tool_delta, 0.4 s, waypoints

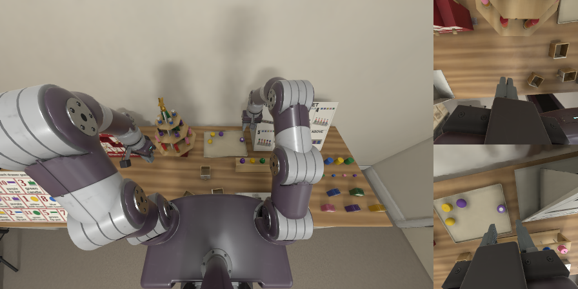R 179 636 524, 1 100 6, 100 -1 0, 42. L -290 562 290, 1 100 0, 97 -1 -26, 3. Base. Head 0 57. Camera 788, 0 84 54, 100 0 0

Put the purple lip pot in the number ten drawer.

R504485616501492500500 L500500500500500500503 B500500500
